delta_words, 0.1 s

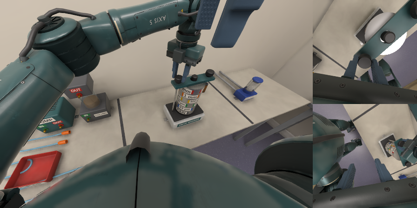R 65 32 144, 0 100 1, -4 -1 100, 50. L 91 247 350, -1 100 -1, 76 0 -65, 33. Base. Head -7 50. Camera 551, 0 76 64, 100 0 0

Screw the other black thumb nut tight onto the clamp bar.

R right 0 L left 2 down 2 tipnear 1 cw 26 close 6 B500500500 E500500
